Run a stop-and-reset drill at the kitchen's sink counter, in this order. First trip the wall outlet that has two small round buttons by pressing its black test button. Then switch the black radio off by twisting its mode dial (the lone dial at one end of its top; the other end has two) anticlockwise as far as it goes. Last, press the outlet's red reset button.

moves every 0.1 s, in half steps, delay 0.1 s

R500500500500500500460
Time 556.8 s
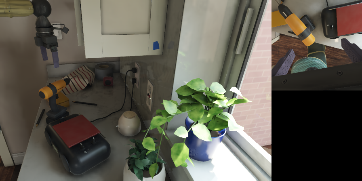C528 R406577466501600500569500428110e335527432

R507506495499498496460
R517518489498494491460
R530532482497490485460
R548546476497484477460
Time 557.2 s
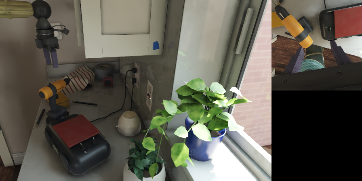C528 R408580464505600499571496430052e335527432

R561552472496482471460
R565552473496480469500
R568550478495480468500
R572546481495480468500
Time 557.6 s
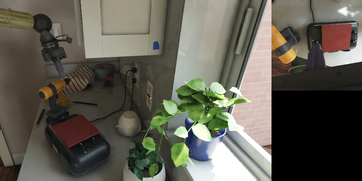C528 R422591459526597499577478441000e334526431

R575542483495480468500
R577538486495480466500
R577534492495478466500
R581530495496478469500
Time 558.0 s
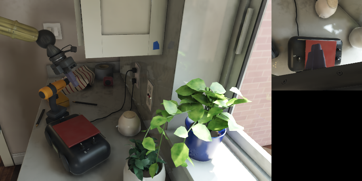C528 R440601455551586501577455456000e339528432

R584528498496480469500
R586524500495480468500
R587520504495480466500
R591516507495480466500
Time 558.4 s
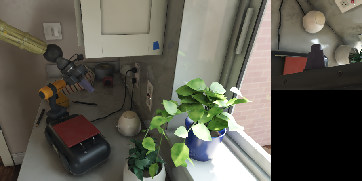C528 R456606455566574506572439467000e346530433

R594512512496480469500
R595508514496480469500
R595508514495480466500
R595506516495480466500
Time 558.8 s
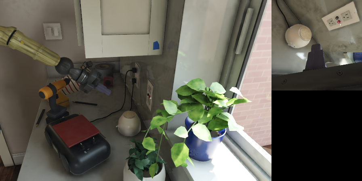C528 R476608458581557515559422480000e359536435

R590506517496480469500
R585504516496480471500
R569504511497484475500
R549502510498490481500
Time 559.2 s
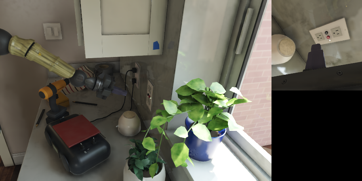C528 R496610461589538526541409491000e376549436

R527500506498494489500
hold
hold
hold
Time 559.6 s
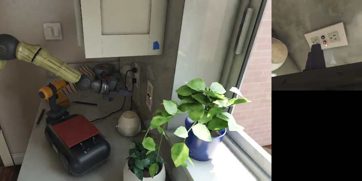C528 R499610462590534528537407493000e379551436

R502500502
R510502502
R522506505
R541512511
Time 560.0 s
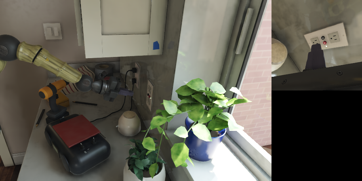C528 R501610462590534528537407493000e380552437

R556516514
R558514515
R550508513
R539502508
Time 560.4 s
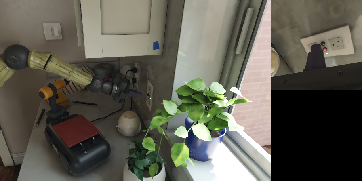C528 R512613465590534528537408493000e388561436

R531498507
R523498505
R518500504
R512500503
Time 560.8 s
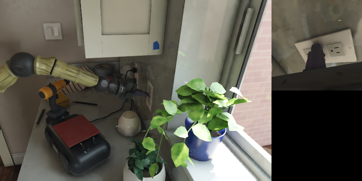C528 R518614467590534528538408493000e393567434

hold
hold
R492500498
R473500494502500500500
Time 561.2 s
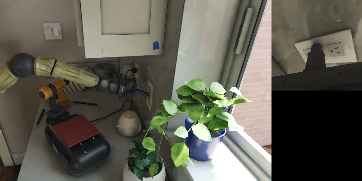C528 R518614467590534528538408493000e394568433

R442502485503506507500
R419504479503512517500
R414504480503516523500
R420508481506520530524
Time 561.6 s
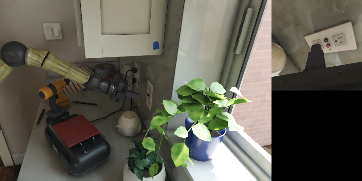C528 R505614464588541524544411489000e386558437

R422512481505522532500
R420510483505522532500
R420510483505520532500
R420510481505520532500
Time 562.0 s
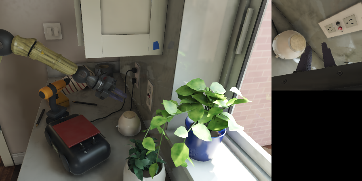C528 R488617460580559513560423477024e374547438

R420510481504522531500
R419508485505522532500
R419508485505520532500
R420508483505520532500
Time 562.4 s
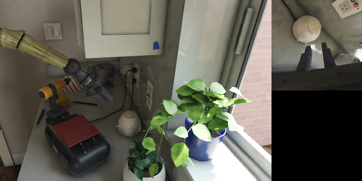C528 R471619456566575505571440463024e366541437

R420510483505520532500
R419508487505522532500
R419508485505522534500
R419506485505520532500
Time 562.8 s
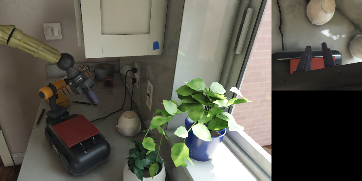C528 R454621453547588499576459450024e359536434

R417506484505520532500
R417506484505520532500
R419504487505520532500
R419506487505520532500
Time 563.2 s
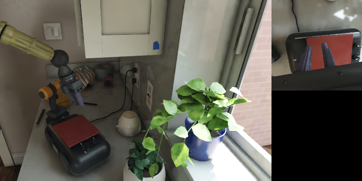C528 R437622450525597498575479437024e354533432

R423504488504520529500
R431504487504518528500
R449502491504514521500
R464502494501510515500
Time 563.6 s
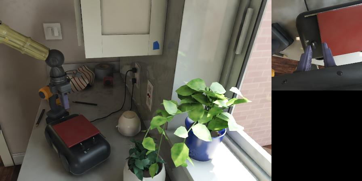C528 R421623447505600500568497427024e350531430

R482500498
hold
hold
R500500500502500500500
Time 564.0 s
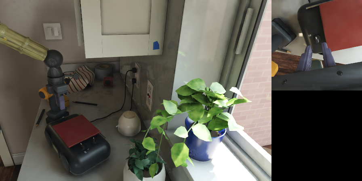C528 R418623447500600499566499425024e349531430

R500500500
hold
R500502500
R498514498
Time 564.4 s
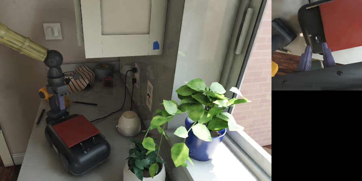C528 R418623447500600500566500425024e349531430

R497530497500498500500
R495544497
R495550497
R497546497
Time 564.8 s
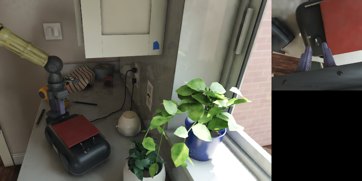C528 R417631446500600500566500425024e351532430

R498538498
R498524500500498500500
R498514500
hold
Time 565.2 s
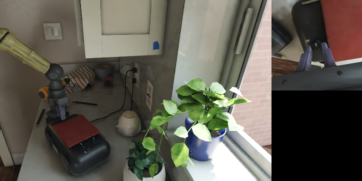C528 R416638446500600500567500426024e355533431

R500502500
R500500500500500500483
hold
hold
